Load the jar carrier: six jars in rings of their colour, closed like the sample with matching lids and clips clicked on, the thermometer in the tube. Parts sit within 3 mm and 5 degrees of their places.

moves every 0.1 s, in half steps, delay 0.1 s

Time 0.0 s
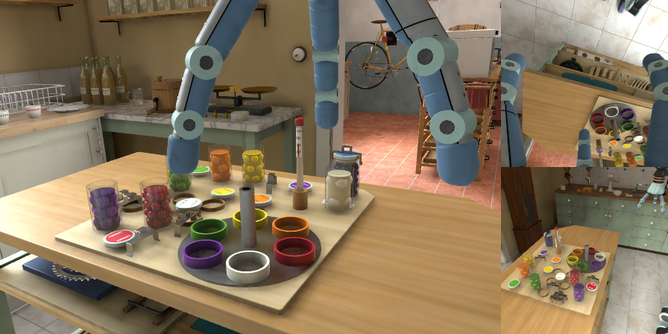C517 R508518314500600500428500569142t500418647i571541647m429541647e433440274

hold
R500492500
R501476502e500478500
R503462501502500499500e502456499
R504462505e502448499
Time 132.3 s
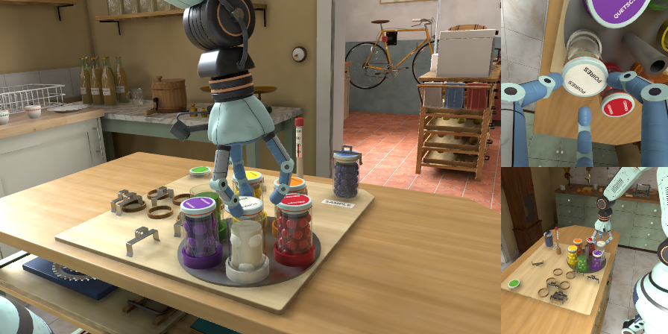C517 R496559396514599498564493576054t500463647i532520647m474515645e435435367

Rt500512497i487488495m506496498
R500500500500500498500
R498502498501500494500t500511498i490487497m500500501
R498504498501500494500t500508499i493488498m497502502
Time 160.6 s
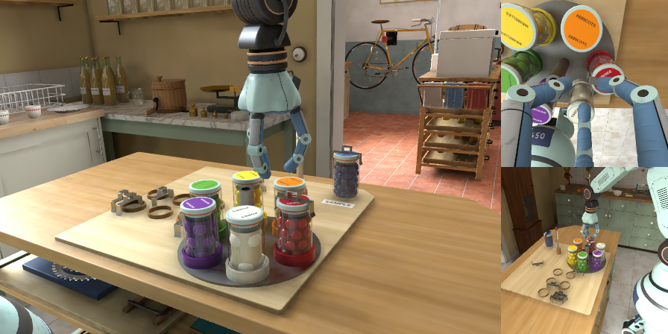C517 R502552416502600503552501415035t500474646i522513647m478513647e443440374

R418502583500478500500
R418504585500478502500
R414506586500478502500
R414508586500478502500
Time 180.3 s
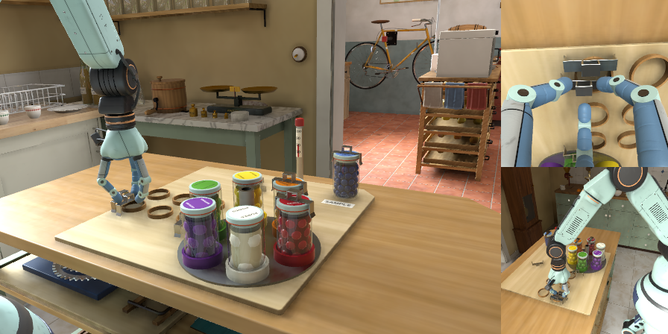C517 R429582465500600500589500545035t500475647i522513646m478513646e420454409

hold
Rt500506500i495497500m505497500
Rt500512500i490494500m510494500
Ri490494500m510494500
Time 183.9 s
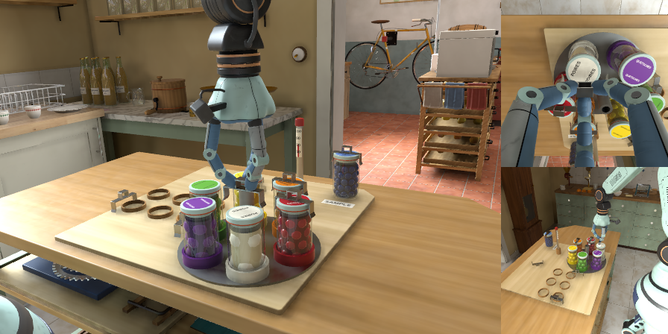C517 R493553398500600500451500587014t500483646i516509646m492504642e434435366

Ri492488494
hold
R500502500
R499504496
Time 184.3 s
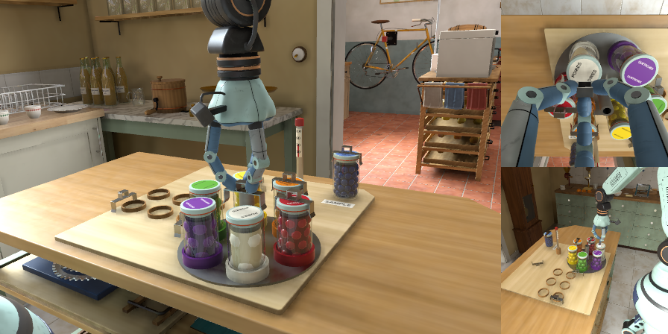C517 R493553398500600500451500587014t500483646i516509646m492504642e435435367

R499504492
R499506494
R500510498
R500512500
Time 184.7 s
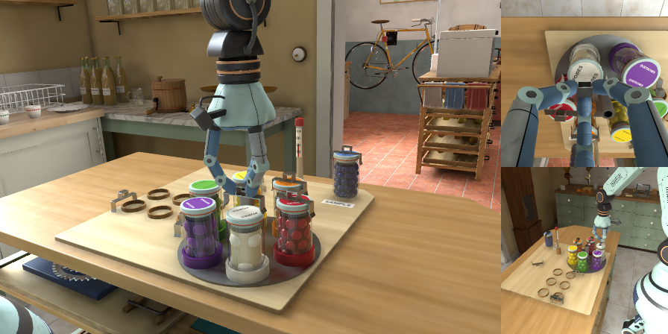C517 R493555397500600500451500587014t500483646i516509646m492504642e435436367

R500510502
R500510500
R500510500
R500510500
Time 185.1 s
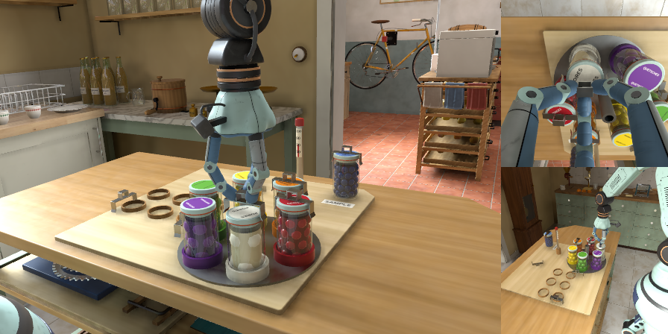C517 R493557397500600500451500587014t500483646i516509646m492504642e436436367

R500510500
R500512500
R500512500
R500510500
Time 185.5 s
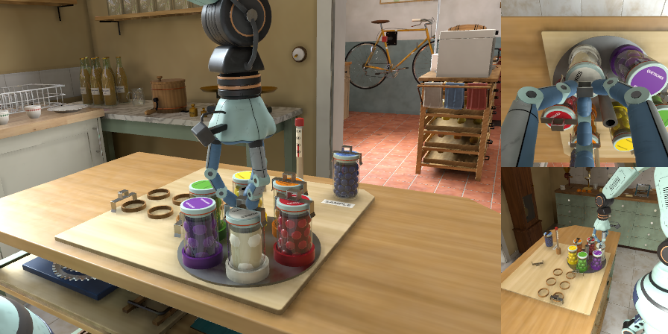C517 R493560397500600500451500587014t500483646i516509646m492504642e438437368

R498510500
hold
hold
R500500500
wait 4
Rm501500499
R500502500
R500508500
R500512500
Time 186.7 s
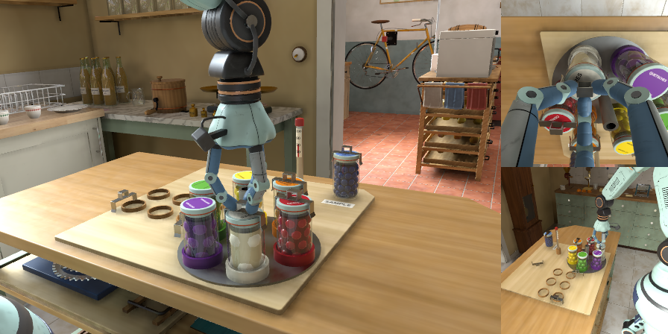C517 R493561397500600500451500587014t500483646i516509646m492505642e439437369

R500516500
R500520500
R500526500i488493495m503498499
R498526500
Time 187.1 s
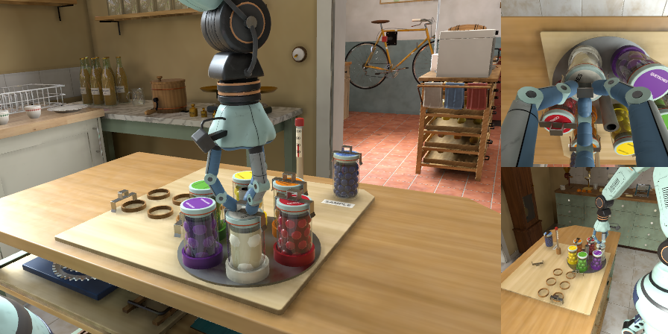C517 R493561397501600500451500587014t500483646i516509645m492505642e439437369

hold
R498524500500500502500
hold
hold
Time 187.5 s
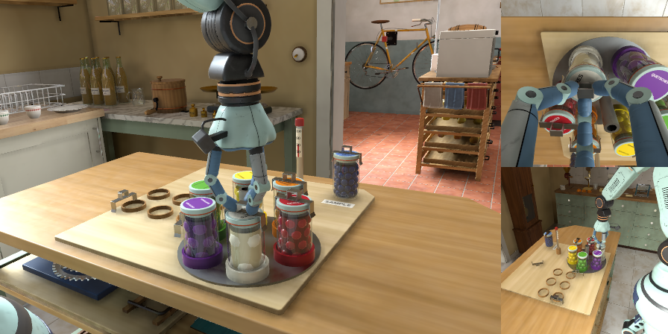C517 R493562397501600500451501587013t500484645i516510645m492505642e439438369

R498508502t500504499i494496498m501499499
R498496502t500499500i499500500m501500500
R500492502t500498500i502501500m498501500
R500492500t500497499i504501499m496502500
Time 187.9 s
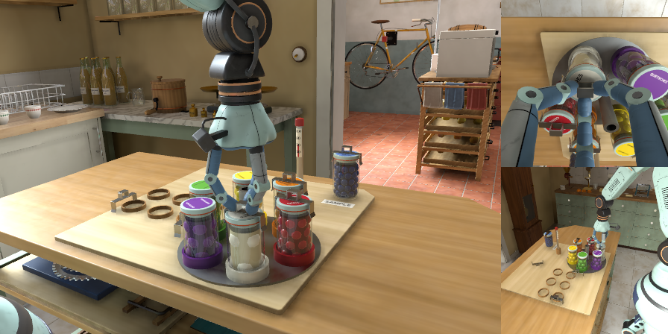C517 R493561397500600499451500587014t500483646i516511646m492505643e439437369

hold
hold
R500498500t500498501i500500501m495503502
Rt500497501i500500501m494504503
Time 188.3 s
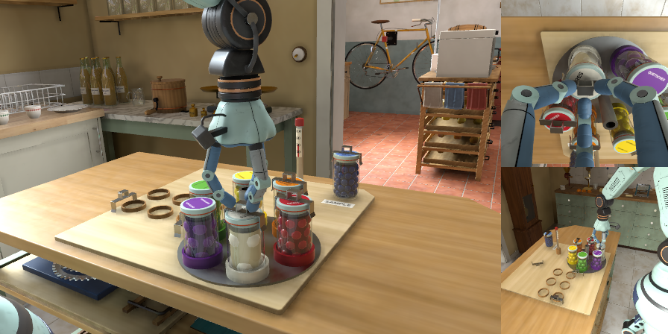C517 R493560397500600500451500587021t500480645i519512645m489507643e438437368

Ri501500501m493504503
Rt500498501
Rm496502502
Ri501500501
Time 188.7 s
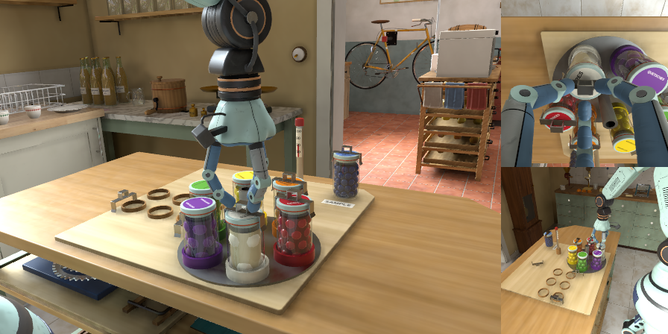C517 R493560397500600500451500587029t500477646i520512646m482511646e438437368

R500496500t500498500i502501501m497502501
R500474500
R497452505t500498500i502501500m498501500
R475450524500494500500
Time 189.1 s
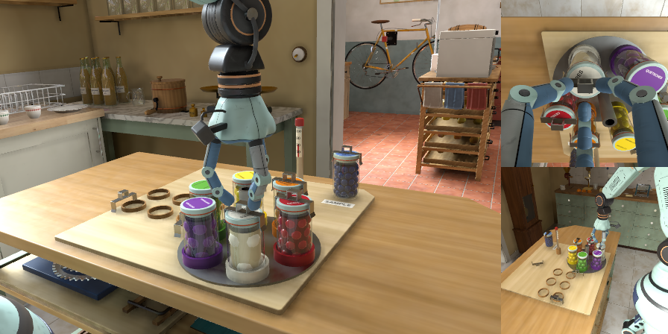C517 R493558397500600500451500587033t500475647i521512647m479512647e437436367

R453460548500490500500
R434484571500486500500
R422508583500482502500
R418520587500482502500
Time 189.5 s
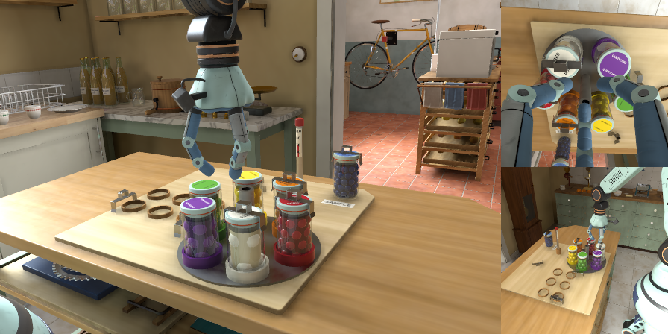C517 R484550407501600500445500584035t500475647i522513647m478513647e429434367

R418524587500484502500
R416528586500482502500
R416530586502482502500
R418530587502484502500
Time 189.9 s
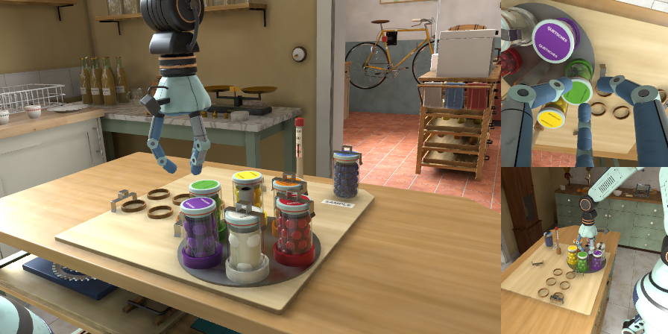C517 R466554426500600499435501576035t500475647i522513647m478513647e426435374

R418532587502484502500
R416534588502482502500
R418532585500482502500
R418534585500482502500
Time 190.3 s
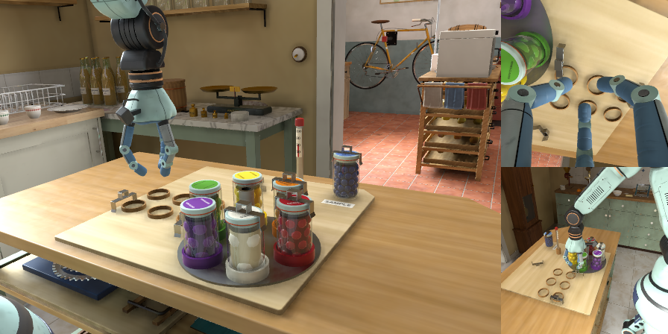C517 R448561445500600499425501567035t500475647i522513647m478513647e424439386

R420536583502482502500
R429536576502486502500
R439534564502488502500
R455532547502490502500
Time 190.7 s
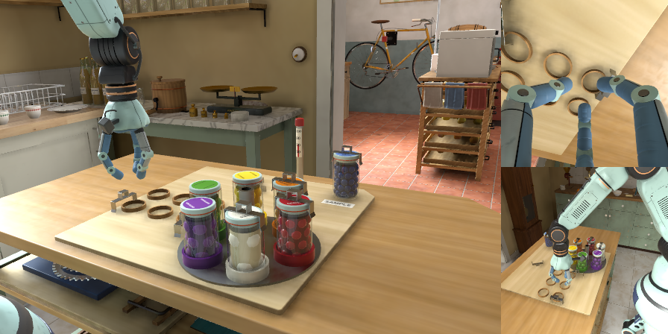C517 R431568462500600499418501557035t500475647i522513647m478513647e420447400

R472526531502494502500
R486514514
R497504505500498500500
hold
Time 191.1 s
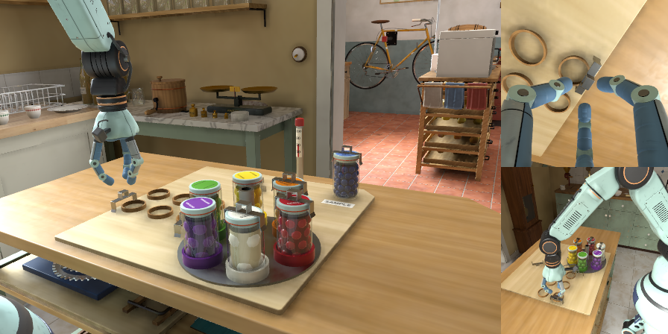C517 R424573470500600500415500552035t500475647i522513647m478513647e417452407

hold
R502514498
R503528495502502500500
R503530495
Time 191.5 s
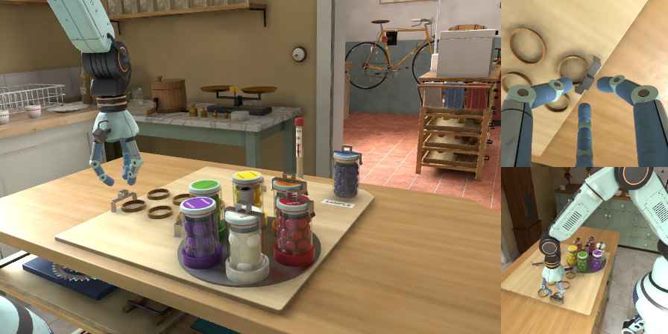C517 R424574470500600499415500552035t500475647i522513647m478513647e417452408

R504526497
R502520500
R500516500
R500510500
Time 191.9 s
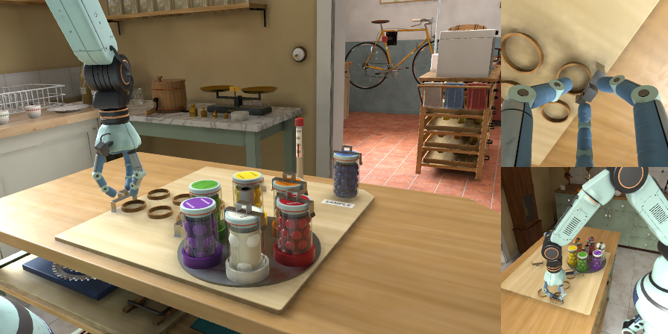C517 R425580469500600500415500553035t500475647i522513647m478513647e418454410

R500506500
hold
hold
hold
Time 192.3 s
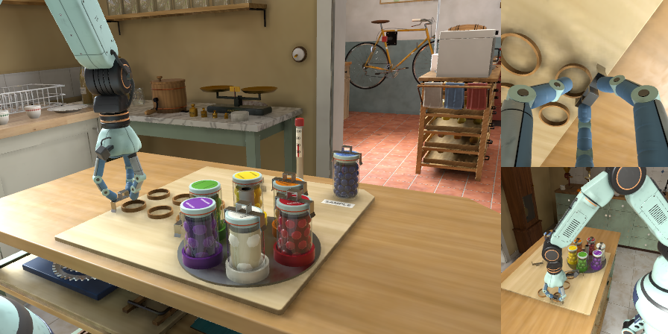C517 R424582469500600500415500553035t500475647i522513647m478513647e418455411

Rt500512500i490494500m510494500
hold
Rt500506500i494497500m505497500
Rt500500498i497498497m504498497
Rt500502497i493497495m508496495
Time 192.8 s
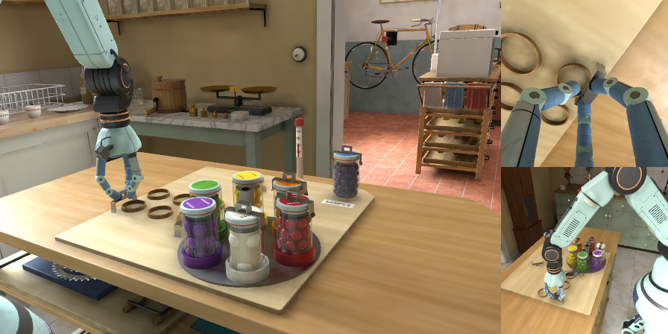C517 R424582469500600500415500553020t500484647i517509647m483509648e418455411

Rt500506496i489495493m511494493
Rt500505497i490496495
hold
hold
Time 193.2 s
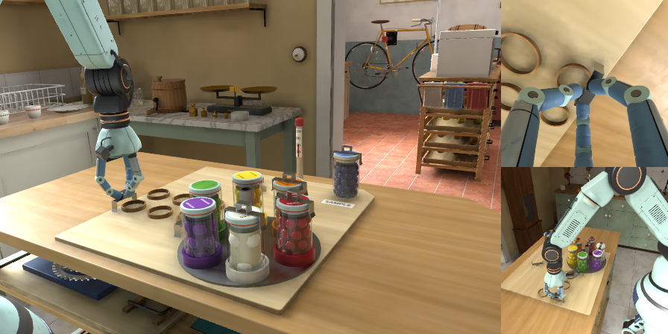C517 R424582469500600500415500553014t500489642i516505645m484506645e418455411

hold
hold
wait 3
R500490500
R502478498
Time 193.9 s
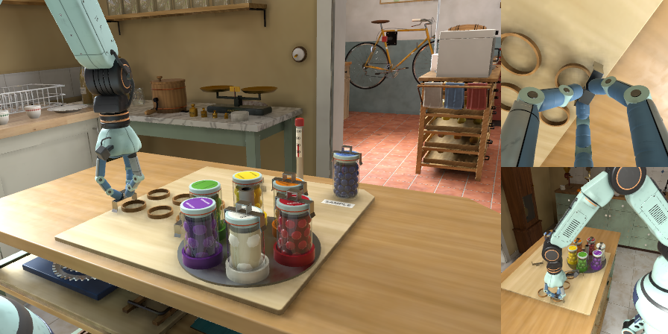C517 R424582469500600500415500553014t500489642i516505645m484506645e418455411

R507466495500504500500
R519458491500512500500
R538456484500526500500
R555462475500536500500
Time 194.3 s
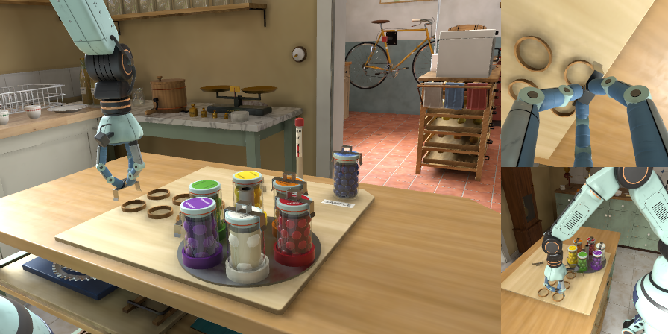C517 R428574468500600501419500558013t500489642i516505644m484505645e418451407

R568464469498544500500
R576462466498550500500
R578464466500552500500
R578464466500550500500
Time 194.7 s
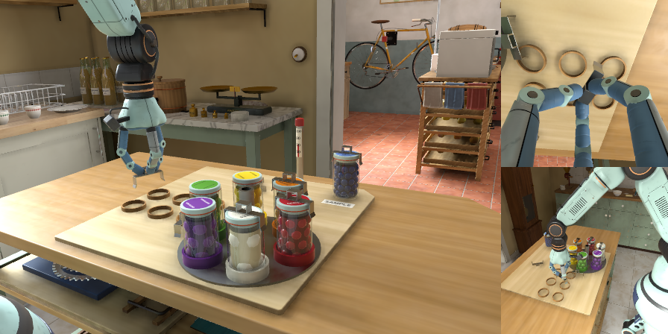C517 R443565461500600500444500583013t500489642i516505644m485505645e424446399

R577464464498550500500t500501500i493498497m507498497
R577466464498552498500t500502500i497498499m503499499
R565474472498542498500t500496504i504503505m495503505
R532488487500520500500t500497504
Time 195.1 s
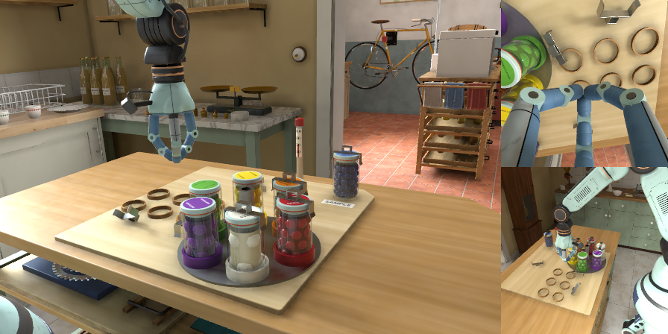C517 R460558453500600500479500598001t500490643i507504641m493503641e429443392

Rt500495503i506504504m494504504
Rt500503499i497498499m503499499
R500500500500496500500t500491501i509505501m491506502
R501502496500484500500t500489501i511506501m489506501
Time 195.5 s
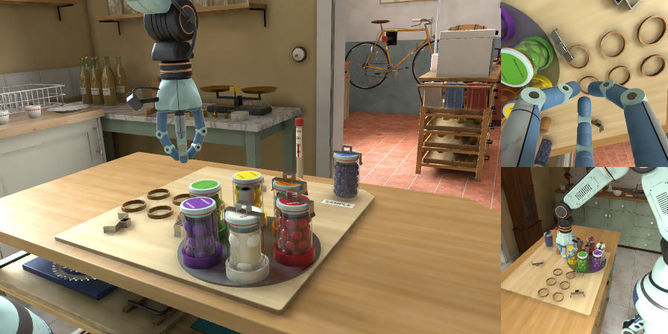C517 R462557452499600500483500598010t500486645i511506645m489506645e430443390

R499506492500470500500
R498510490500456500500
R498512488500446500500
R498512486500440500500m499501500
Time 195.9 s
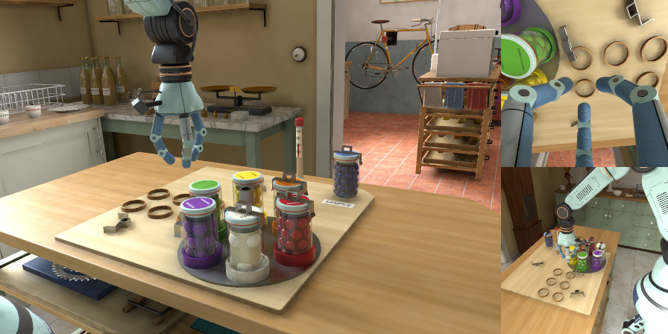C517 R462559450499600500453500588034t500475647i522513647m478512646e430443390

R500512486500438498500
R500512486500438498500
R498514486500436500500
R498514486500436500500
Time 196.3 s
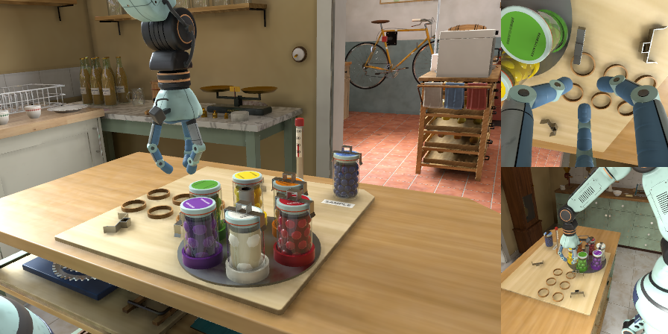C517 R461561447500600500421500562035t500475647i523513647m478513646e430442390

R498514486500436500500
R498514486500438500500
R498514486500438498500
R498516484500436498500
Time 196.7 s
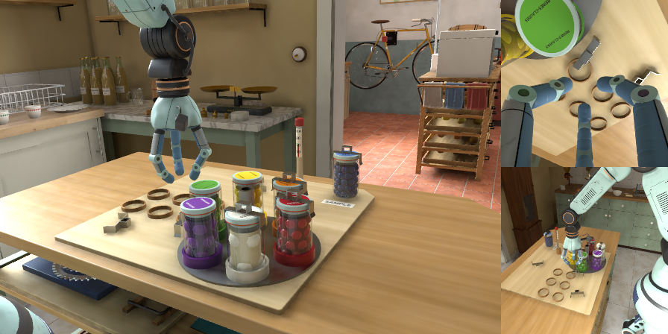C517 R461565444500600500402500517035t500475647i523513647m478513646e431442389

R498516486500438500500
R498518486500438500500
R498518486500438500500
R498518488500446500500
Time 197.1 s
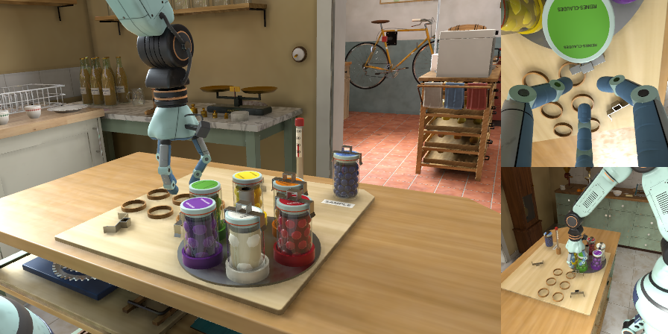C517 R460569441500600500407500464035t500475647i523513647m478513646e431443389

R500520490500454500500
R501520492500466500500
R499518496500478500500
R500510498500488500500
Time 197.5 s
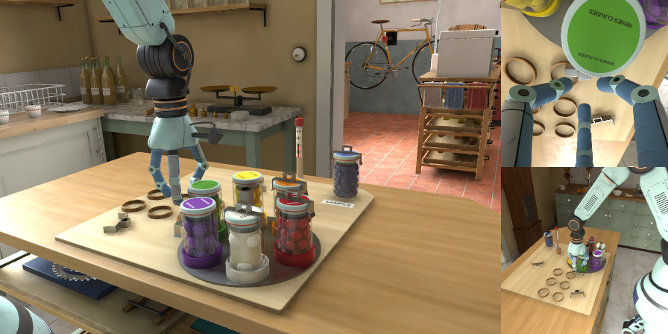C517 R460573439500600500419500442035t500475647i523513647m478513646e432444390

hold
hold
hold
R500514500500498500500
R500528502500496500500
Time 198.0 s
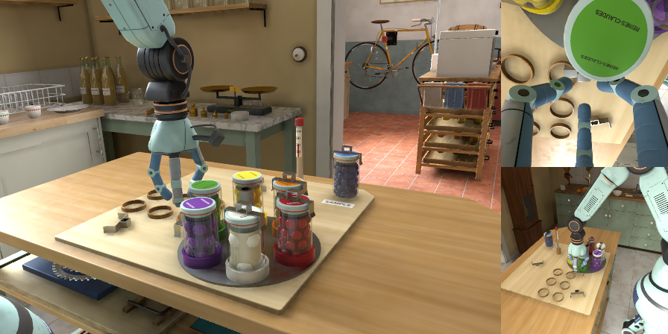C517 R460573439500600500421500439035t500475647i523513647m478513646e433444391

R502530502
R500526502
R500520500
R500516500
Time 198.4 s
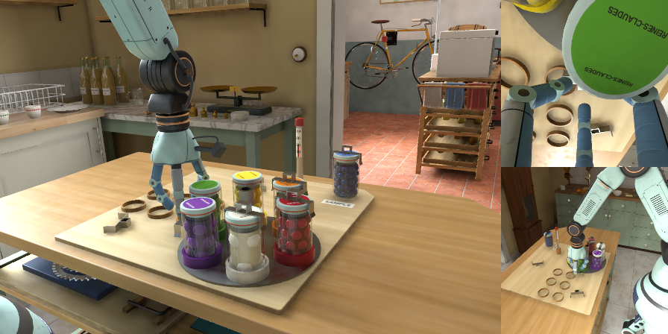C517 R461579439500600500422500438035t500475647i523513647m478513646e435447395

R500510500
hold
R500502500500498498500
hold
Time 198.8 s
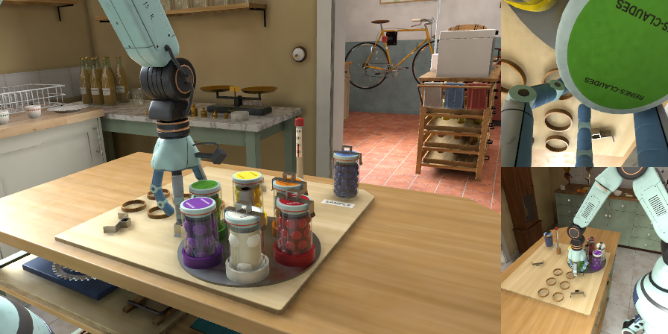C517 R461582439500600500422500438035t500475647i523513647m478513646e436448396

R500500500500500500500
hold
hold
Rt500507500i494497500m505497500
Rt500512500i489494500m510494500
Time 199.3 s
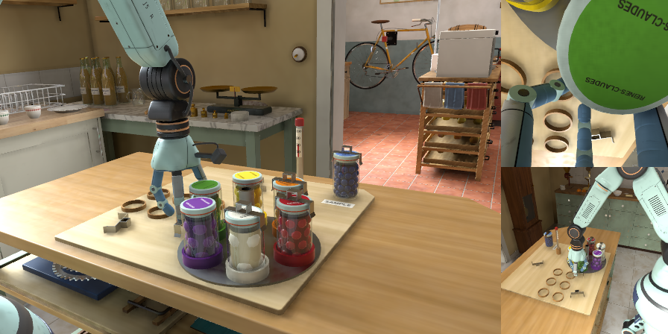C517 R461582439500600500422500437035t500475647i522513647m478513646e436448396

Rm510494500
Ri495497500m504498500
Rt500503498i497497498
Rt500507496i492494495m504498497
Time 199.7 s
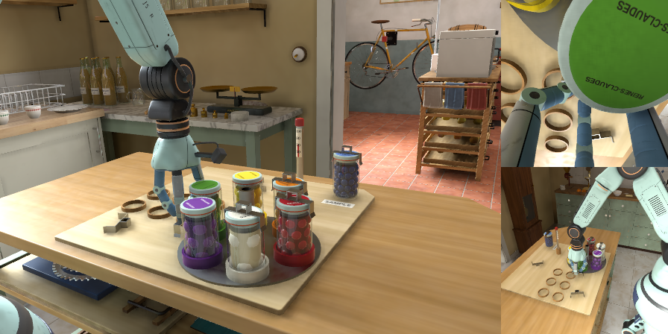C517 R461581439500600500422500437019t500483648i517511648m486508647e435448396

Rt500510495i487491493m509495495
Rt500512495i485490492m511493494
Rm508495496
Rt500511495i489487493m505498498
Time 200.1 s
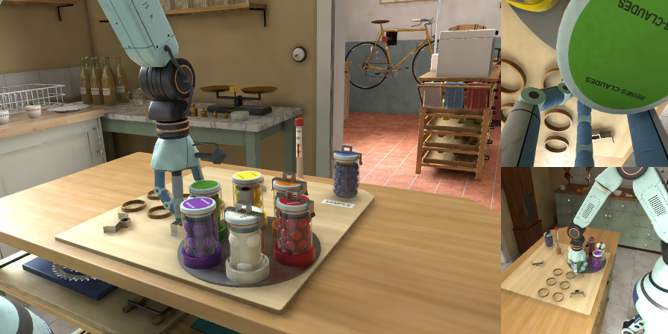C517 R461582439500600500422500437012t500484647i513512647m492504643e436448396

Rt500509496i491487494m502499499
Rt500508497i494488495m501501500
hold
Ri493488495
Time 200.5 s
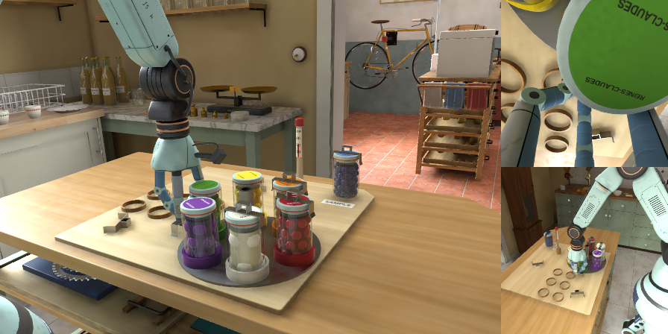C517 R461582439500600500422500437013t500484647i514511647m492505643e436448396

R500492500
R500480500
R500464500
R500452500t500509495i492488494m502499499
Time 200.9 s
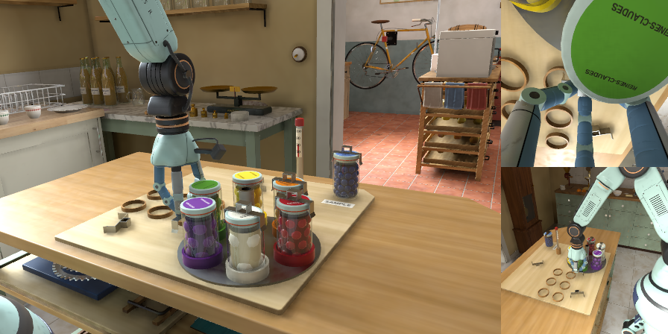C517 R461579439500600500422500437013t500484647i515511647m492505643e435447395

R500436500t500510495i492487494
R500422500500502500500
R506412501500508500500i491487494
R512412502500518500500i490486493m503498498
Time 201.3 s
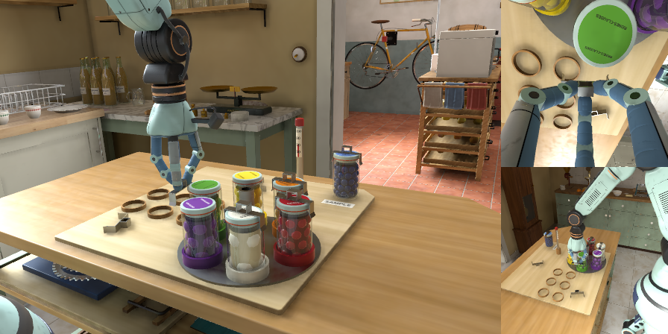C517 R461563439501600500421501438013t500484647i515511647m493505643e430441387

R520430501500528502500t500511495i489486492m504497497
R525456502500536502500
R527474504498538500500m503498498
R527482502498540500500i489485492
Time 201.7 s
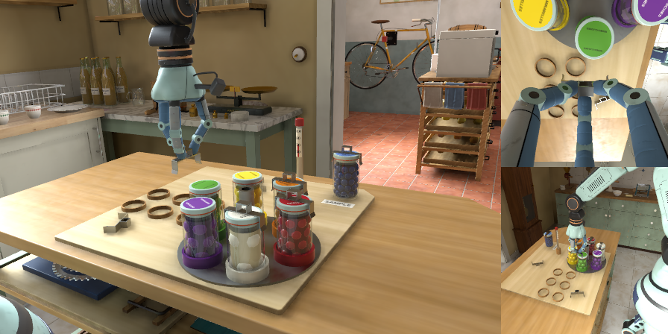C517 R465550440500600500409500458012t500484647i515510647m493504642e427437380

R525490502500540500500
R525494502500538500500
R527496502500538500500
R527498502500538500500m502499499
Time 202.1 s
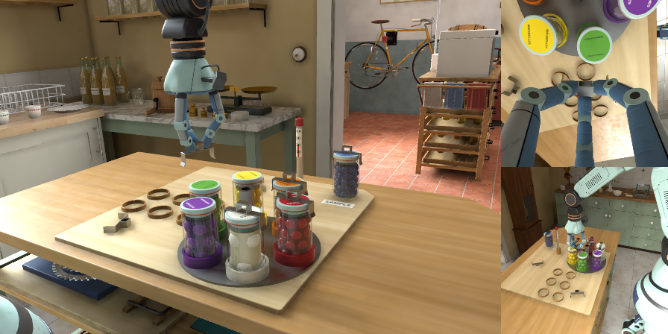C517 R471548440500600500401500487012t500484647i515510647m493504642e429438380

R527500502500540500500
R527500502500540500500
R527502502500540498500
R526504500500538498500
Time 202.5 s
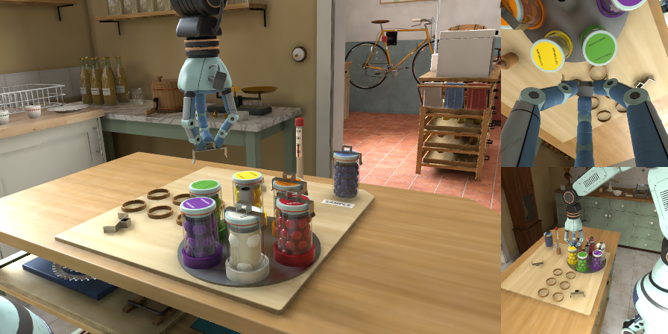C517 R477547441500600500402500517012t500484647i515510647m493504643e432439382

R527504502500538500500
R527504502500540500500
R527506502500540500500
R527504502502540500500
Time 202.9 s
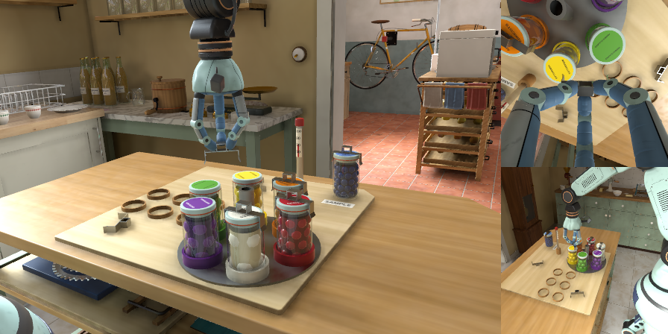C517 R484549441500600500413500550012t500484647i515510647m493504643e436442384

R527504502500538500500
R527506502500538500500
R525508502500538500500
R524508500500538500500
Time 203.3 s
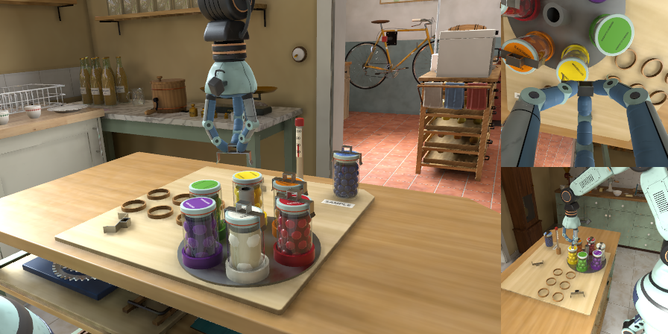C517 R489550441500600500429500570012t500484647i515510647m493504643e439443385

R520510501500532500500m501500500
R516510502500526500500
R514512500500520500500
R510514500500514500500
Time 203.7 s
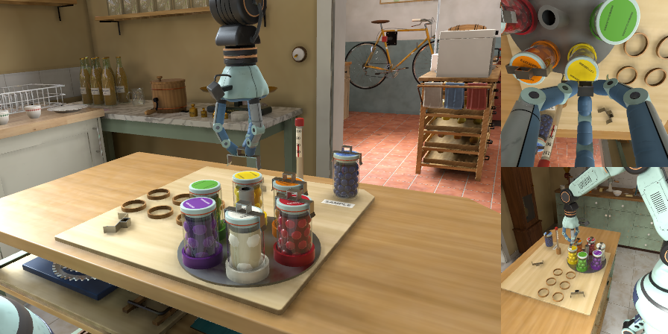C517 R493552442500600500449500586013t500484647i515510647m493505643e443446387

hold
R502502500502502498500
hold
R500500500500500500500
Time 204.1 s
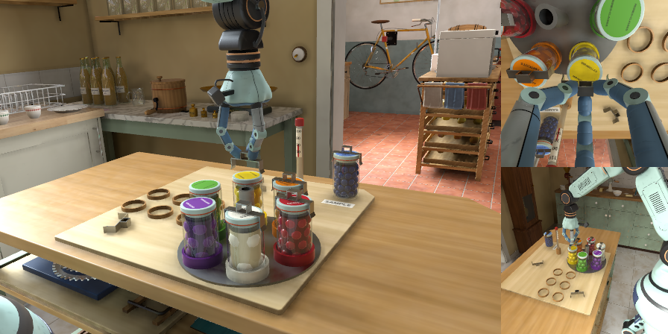C517 R494553442500600500451500587013t500484647i515510647m493505643e443446388

hold
R500500500
R500502498500496500500
R499502496500492500500
